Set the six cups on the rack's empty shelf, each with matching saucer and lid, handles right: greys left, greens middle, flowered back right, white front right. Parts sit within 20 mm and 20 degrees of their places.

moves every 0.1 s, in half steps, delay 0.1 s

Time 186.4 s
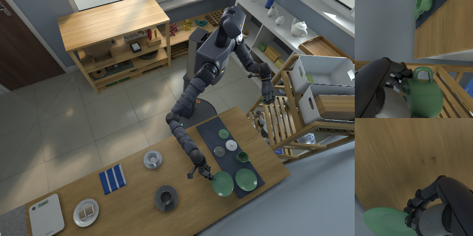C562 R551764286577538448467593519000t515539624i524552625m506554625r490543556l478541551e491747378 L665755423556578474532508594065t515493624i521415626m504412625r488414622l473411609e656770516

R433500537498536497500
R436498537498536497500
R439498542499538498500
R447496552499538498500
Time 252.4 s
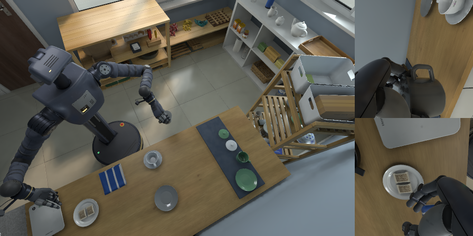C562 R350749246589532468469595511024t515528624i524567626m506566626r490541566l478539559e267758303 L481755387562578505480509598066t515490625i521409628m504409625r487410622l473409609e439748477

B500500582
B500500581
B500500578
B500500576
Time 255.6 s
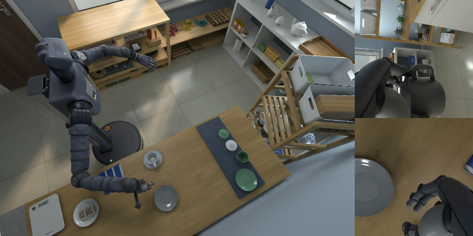C562 R463774269565569531437572471024t515528624i524567626m506566626r490541566l478539559e372741277 L445755498539578549415509553066t515490625i522408628m504409625r487410622l473409609e347748531

R510540414486504527500
R508534422487502525500
R507524439488502519500
R504516457492502514500
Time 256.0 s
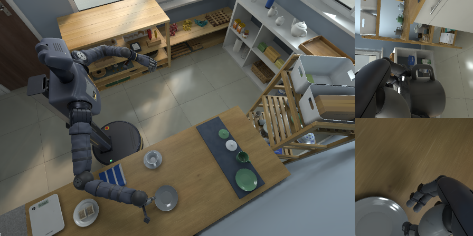C562 R464781254552582524425558467024t515528624i524567626m506566626r490541566l478539559e381732275 L445755498539578549415509553066t516490625i521409628m504409625r487410622l473409609e347748531

R500508477495502508500
hold
R500500500
hold
hold
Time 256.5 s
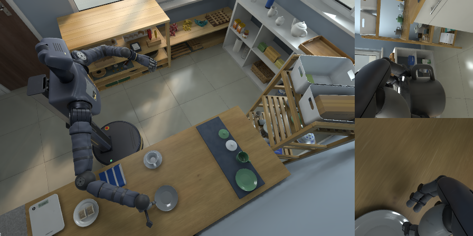C562 R465783249548585521422553466024t515528624i524567626m506566626r490541566l478539559e386727275 L445755498539578549415509553066t516490625i521409628m504409625r487410622l473409609e347748531

hold
hold
R504512502
R510528505
R519540507
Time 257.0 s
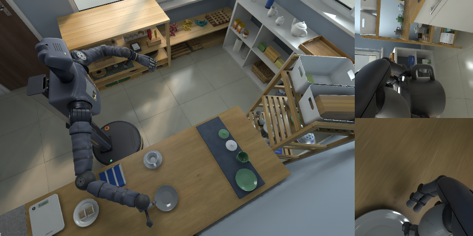C562 R465784249548585521422553466024t515528624i524567626m506566626r490541566l478539559e386726275 L445755498539578549415509553066t516490625i521409628m504409625r487410622l473409609e347748531

R522546510
R522534510
R522518510
R516506507
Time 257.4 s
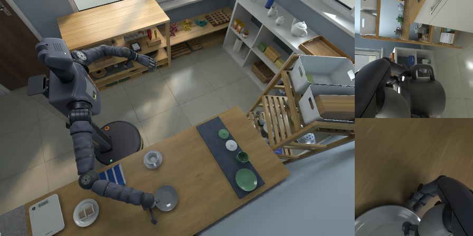C562 R470793252548585521422553466024t515528624i524567626m506566626r490541566l478539559e393724276 L445755498539578549415509553066t516490625i521409628m504409625r487410622l473409609e347748531

R510500505
hold
hold
R500502500
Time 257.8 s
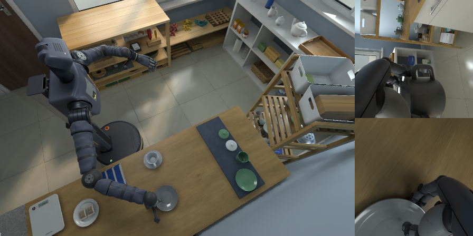C562 R473794253549585521422553466024t515528624i524566626m506566626r490541566l478539559e395724277 L445755498539578549415509553066t516490625i521409628m504409625r487410622l473409609e347748531

hold
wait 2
Ri499500500
Rt500505500i500495500m500494500
hold
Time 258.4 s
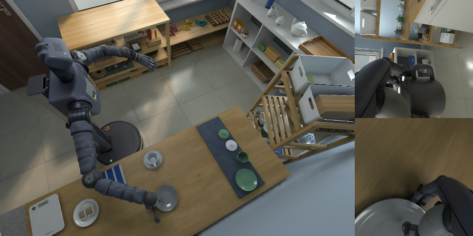C562 R473794253548585521422553466021t515528624i524565625m506565626r490541566l478539559e395724277 L445755498539578549415509553066t516490625i521409628m504409625r487410622l473409609e347748531

Rt500505500i501500500m500494500
Rt500505500i500502500m500499499
Rt500504500
Rt500504500
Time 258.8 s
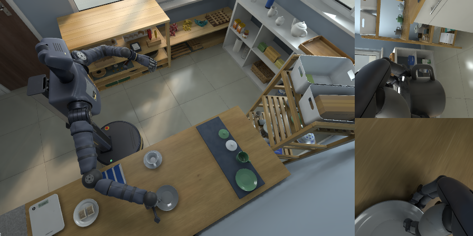C562 R473794253548585521422553466013t515534624i524564625m506561626r490541566l478539559e395724277 L445755498539578549415509553066t516490625i521409628m504409625r487410622l473409609e347748531

Rt500505500
hold
Rt500505500
Ri500499500
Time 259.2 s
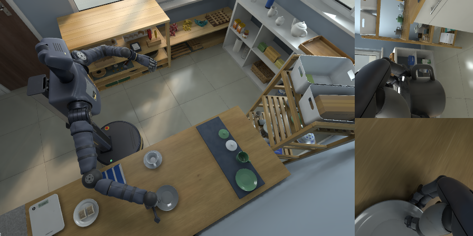C562 R473794253549585521422553466009t515539625i524564625m506562625r490541566l478539559e395724277 L445755498539578549415509553066t516490625i521409628m504409625r487410622l473409609e347748531

Rt500505498i499497499m500497499
Rt501511495i499493498m499493497r500500497l500500498
Rt502517492i499490497m499490496l501500497
Rt502517492i499491497m499490496r500500497
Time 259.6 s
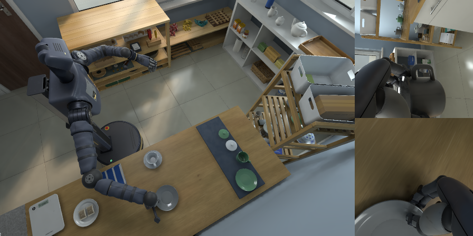C562 R473794253549585521422553466001t515545623i523561625m506560625r490541563l479539558e395724277 L445755498539578549415509553066t516490625i521409628m504409625r487410622l473409609e347748531

Rr500500497l501501498
Rm500490496r500500497l501500498
Rl500500498
Ri499491497r500500497l500500498
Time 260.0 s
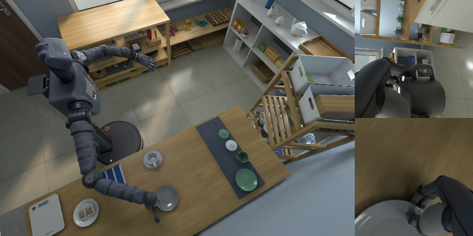C562 R473794253549585521422553466000t515545622i523561624m506560625r490540560l479540555e395724277 L445755498539578549415509553066t516490625i521409628m504409625r487410622l473409609e347748531

hold
R497494499502500496500r500501497l500501498
R496486498505500492500
R498476501508500486500
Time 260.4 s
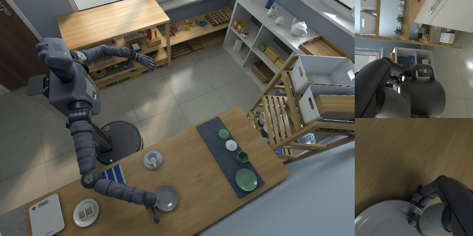C562 R473793253550583522424555466000t515545623i524560624m507559625r490541558l479540553e394724276 L445755498538578549415509553066t516490625i521409628m504409625r487410622l473409609e347748531

R498466501510500478500t502516493r499501499l500501499
R494462499512500474500
R495458496513500468500
R498456497514500465500t502518492r500501499l500500499
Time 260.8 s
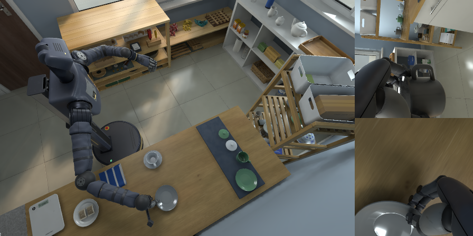C562 R472785253563572529434570471000t516544623i524559624m506557624r490542557l478542552e385728275 L445755498538578549415509553066t516490625i521409628m504409625r487410622l473409609e347748531

R496458498516500464500
R497456502515500467500t501520491i499494499m499493497
R493452511513500471500
R488448526510500475500
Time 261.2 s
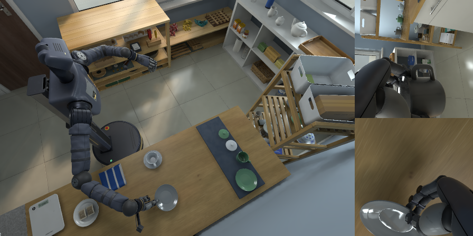C562 R472774254580548536456588481000t516543624i524558624m506557624r490543556l478542551e373739277 L445755498538578549415509553066t516490625i521409628m504409625r487410622l473409609e347748531

R478452551507498481500
R471460575505498490500
R466476589505498492500
R464490598505498492500
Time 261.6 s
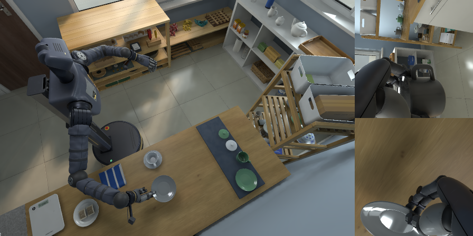C562 R466765269584538538465592484000t515543624i524558625m506557624r490543556l478542551e363747280 L445755498538578549415509553066t516490625i521409628m504409625r487410622l473409609e347748531

R461496600505496492500
R461496600503496493500e455540533
R462496601503496493500
R463494600505496492500
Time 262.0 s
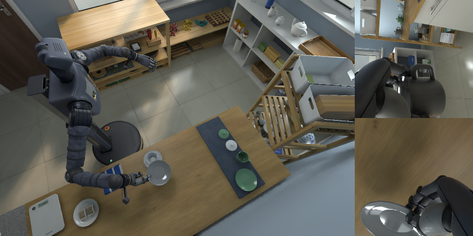C562 R459764288585534540469594485000t515543624i524558625m506557624r490543556l478542551e354753285 L445755498539578549415509553066t516490625i521409628m504409625r487410622l473409609e347748531

R462494599505498492500
R464494593506498494500
R471494575504496495500
R481494549
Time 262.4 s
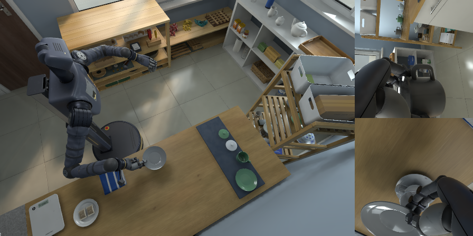C562 R451763309586529542474596488000t515543624i524558625m506557624r490543556l478542551e346759292 L445755498538578549415509553066t516490625i521409628m504409625r487410622l473409609e347748530

R490496522501498497500
hold
hold
R500500500502500499500
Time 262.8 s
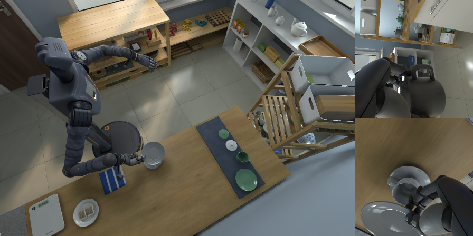C562 R449762314586528543475596487000t515543624i524558625m506557624r490543556l478542551e344761294 L445755498539578549415509553066t516490625i521409628m504409625r487410622l473409609e347748531

Rm500494498 B502500500
B512500500
B526500500
B535500499
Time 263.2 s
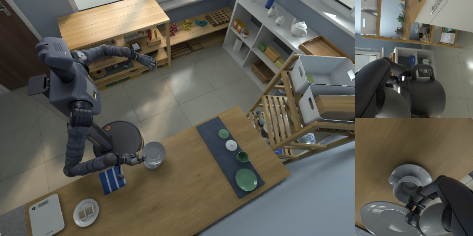C562 R451762315586527543476596488000t515543624i524558625m506558624r490543556l478542551e346761295 L447754499539578549415509553066t516490625i521409628m504409625r487410622l473409609e349748531

B534500499
B521500499
B508500499
Lt497481498i500502501m500512499r501503499 B505500501
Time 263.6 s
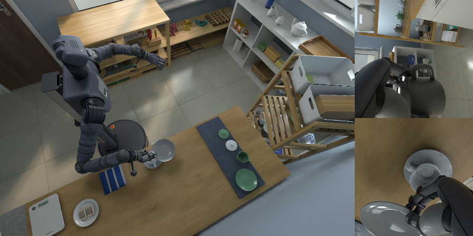C562 R465763319586528543475596488000t515543624i524558625m506558624r490543556l478542551e359761299 L462756503538579549415508553066t516490625i521409628m504409625r487410622l473409609e362748535

Rt501520490i498493497 B511500503
B520500504
R515504505 B528500504
B534500505
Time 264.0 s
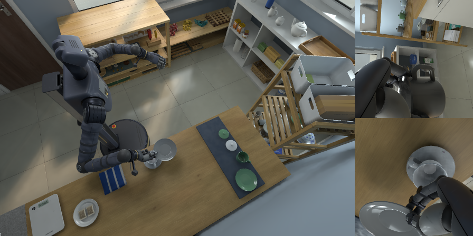C562 R470762321586527543476596488000t515543623i523558624m506558624r490543556l478542551e364761300 L465754505538578549415509552067t515490625i521408628m504409625r487410621l473409609e366748537

B539500506
B545500507
B550500508
B554500509
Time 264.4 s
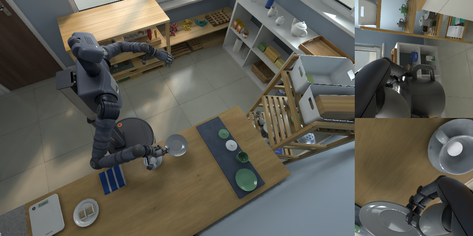C562 R489762329585527545476596488000t515543623i523558624m506558624r490543556l478542551e382761306 L480754513538578550414509551067t515490625i521408628m504409625r487410621l473409609e380748543

B559501510
B563501510
B565501509
Lt499481498r500502500 B567500509
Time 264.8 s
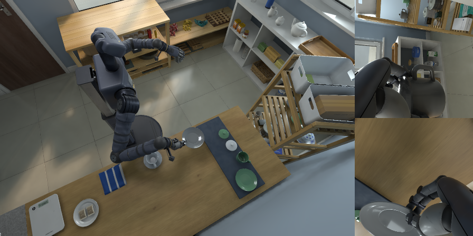C562 R517762342584527548476596487000t515543623i523558624m506558624r490543556l478542551e410761315 L503755526536578551413509548067t515490625i521408628m504409625r487410621l473409609e400748552

B570501510
B571501511
B571501511
B570501509
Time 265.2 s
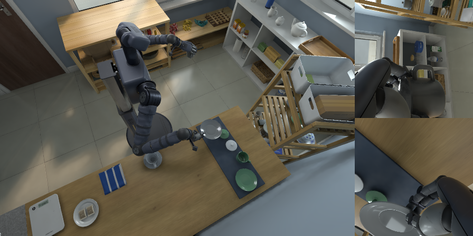C562 R549762358582528550476596486000t515543623i523558624m506558624r490543556l478542551e442761327 L529755541534578552411509545067t515490625i521408628m504409625r487410621l473409609e425748563

B569501510
B567501509
B565500509
B562500509
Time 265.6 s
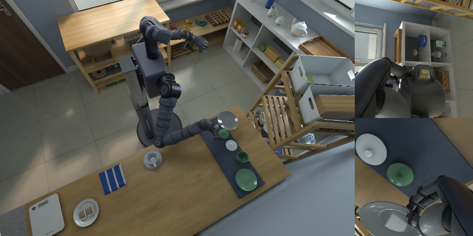C562 R579762374580528553477596485000t515543623i523558624m506558624r490543556l478542551e473761341 L553755557532578553410509542067t515490625i521408628m504409625r487410621l473409609e449748576

B559501510
B555501510
B550500506
B544500505
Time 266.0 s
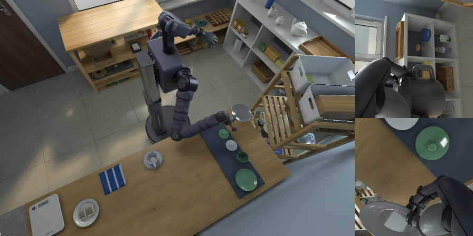C562 R605762389579528555477596484000t515543623i523558624m506558624r490543556l478542551e500761353 L573755571531578554409509540067t515490625i521408628m504409625r487410621l473409609e469748587

B538500506
B532500506
B526500505
B520500504
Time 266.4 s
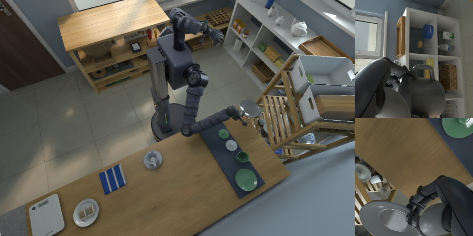C562 R620762398578528556477596484000t515543623i523558624m506558624r490543556l478542551e518761361 L586755580530578555408508538067t515490625i521408628m504409625r487410621l473409609e483748595

Rt500521490i499494498m500494498 Lt500481498 B513500502
B506500501
hold
hold
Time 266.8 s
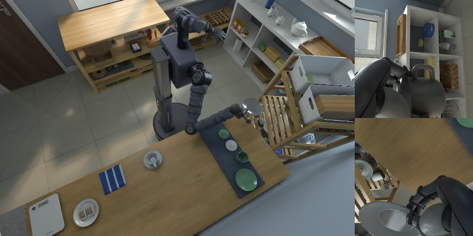C562 R625762401578528557477596484000t514544623i523558624m506558624r490543556l478542551e524761364 L590755582530578555408508538067t516490625i521408628m504409625r487410621l473409609e487748598

hold
hold
R517512513
R535524526
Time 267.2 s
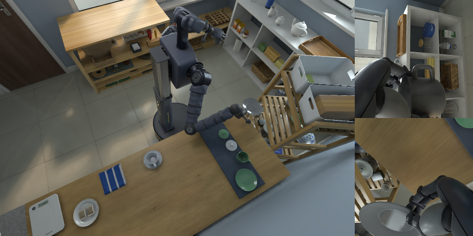C562 R625763401578528557478596484000t514544623i523558624m506558624r490543556l478542551e524761364 L589755582530578555408509538067t516490625i521408628m504409625r487410621l473409609e487748598

R556536541502500499500
R572542552
R579538559501500497500
R583534562
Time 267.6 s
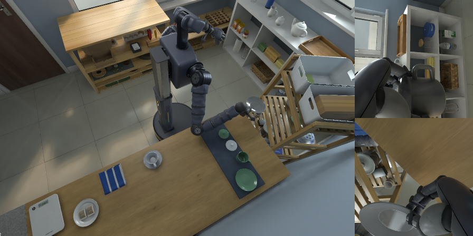C562 R638771411578527557478596484000t514544623i523558624m506558625r490543556l478542551e535762364 L589755582530578555408509538067t516490625i521408628m504409625r487410621l473409609e487748598

R579536559501500497500
R574542555
R567552550503500498500
R561560545e548526543
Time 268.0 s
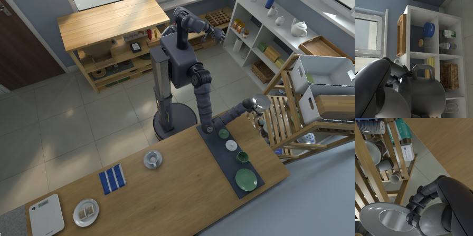C562 R656780424578525557480597485000t514544623i523558624m506558625r490543556l478542551e553763367 L589755582530578555408509538067t516490625i521408628m504409625r487410621l473409609e487748598

R545554535
R530540526
R515520512
hold
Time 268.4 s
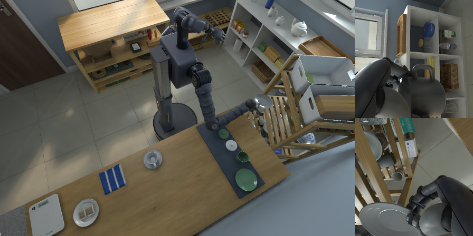C562 R665791431578525557480597486000t514544623i523558624m506558625r490543556l478542551e562768375 L589755582530578555408509538067t516490625i521408628m504409625r487410621l473409609e487748598

hold
Rt502520490
R503500501
R519508505
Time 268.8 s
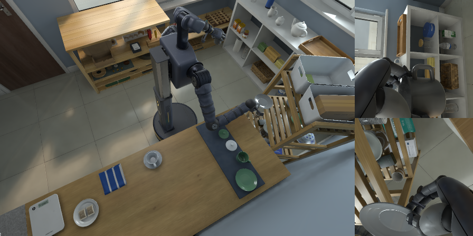C562 R665791431578525557480597486000t514544623i523558624m506558625r490543556l478542551e562768375 L589755582530578555408509538067t516490625i521408628m504409625r487410621l473409609e487748598

R539518509501500497500
R561530514
R577534518
R582526518
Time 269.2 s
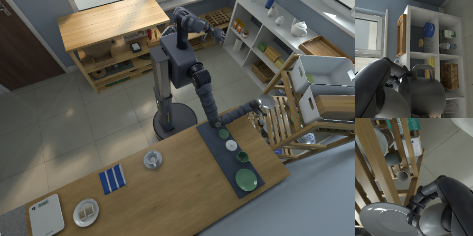C562 R678797434578524558481597486000t514544623i523559624m506558625r490543556l478542551e572769383 L589755582530578555408509538067t516490625i521408628m504409625r487410621l473409609e487748598

R581516516
R579504514e565490559
R575498515 Lt498481497i499503500m501512499
R561498514
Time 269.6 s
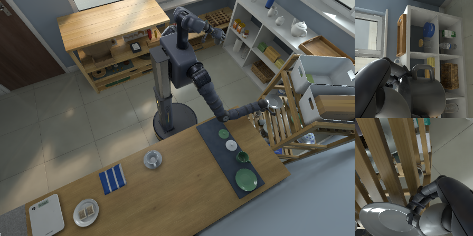C562 R694799437578524558481597486000t514544623i523559624m506558625r490543556l478542551e583767392 L589755582530578555408509538067t516490625i521408628m504409625r487410621l473409609e487748598

R543498509
R521498503
hold
R499498498
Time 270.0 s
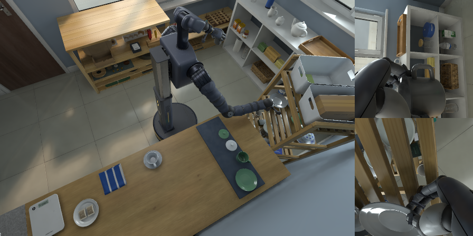C562 R702800439578524558481597486000t514544623i523559624m506558625r490543556l478542551e591764399 L589755582530578555408509538066t516490624i521409628m504409625r487410621l473409609e487748598

hold
R500498500500500500500
R500498500496500505500
R500500500491500512500
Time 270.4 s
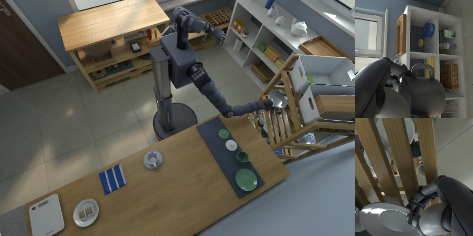C562 R702800439578526557479596484000t514544623i523559624m506558625r490543556l478542551e592763400 L589755582530578555408509538066t516490624i521409628m504409625r487410621l473409609e487748598

R501504502485500521500
R502506503481500526500
R502506503479500527500
R501506502479500527500
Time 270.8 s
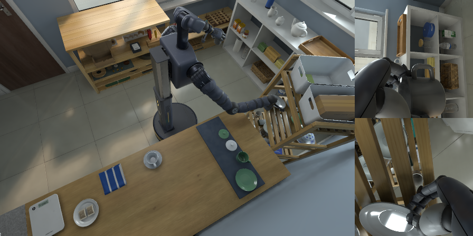C562 R703802439572545553464590473000t514544623i523559624m506558625r490543556l478542551e598759404 L589755582530578555408509538066t516490624i521409628m504409625r487410621l473409609e487748598

R501504502484500524500
R501502502489500516500
R500502500494500509500t502518492m499492497
hold
